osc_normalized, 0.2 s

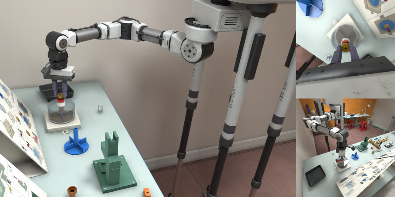R 766 -135 139, 1 1 -100, 90 -44 0, 24. Base. Camera 871 985 743, -36 -80 -48, -93 36 8

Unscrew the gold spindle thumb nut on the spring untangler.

[-0.001, 0.001, -0.006, -0.014, -0.006, 0.620, 1.00, 0.000, 0.000, 0.000]
